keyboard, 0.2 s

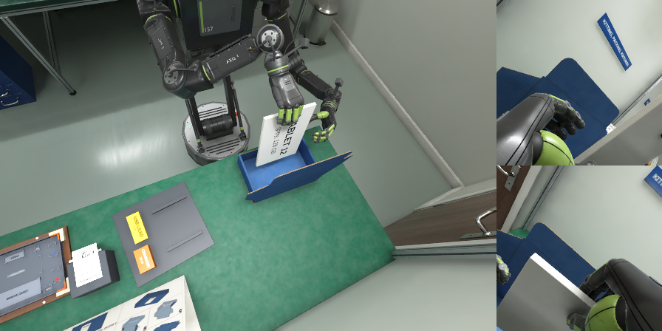R 185 572 405, 11 97 -21, 47 -23 -85, 5, tips 15 35 123, 20 55 125, 5 55 124, -13 53 120, -27 55 110. L 301 678 440, -89 -2 -46, -46 20 87, 44, tips 15 -18 125, 21 -76 125, 4 -76 125, -13 -76 122, -28 -79 109. Base. Camera 1740, 10 92 39, 99 -10 0

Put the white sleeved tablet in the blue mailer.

R> a1 s1 x5 L> a21 r1 s13 k2
